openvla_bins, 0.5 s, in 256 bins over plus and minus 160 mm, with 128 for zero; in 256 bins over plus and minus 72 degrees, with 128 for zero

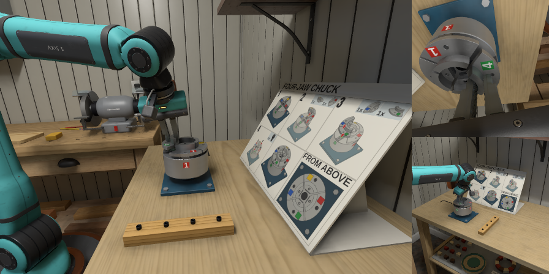R -93 -2 555, 10 76 64, -99 16 -5, 12. Camera 1134, -4 -96 -28

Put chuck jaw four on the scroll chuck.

128 136 132 128 128 127 0
